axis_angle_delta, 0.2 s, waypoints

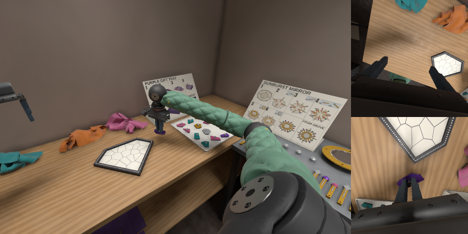R 651 -522 83, 0 1 -100, 99 15 0, 11. L 789 -9 294, 0 0 -100, 0 -100 0, 110. Base. Camera 123 -72 551, 59 -64 -49, -74 -68 0

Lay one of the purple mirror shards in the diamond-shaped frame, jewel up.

right position: 2.6 4.6 -0.4; rotation: 0.19 -0.96 0.23 0.1; gripper: 0.0
left position: 0.0 0.0 0.0
base: 0.0 0.0 0.0
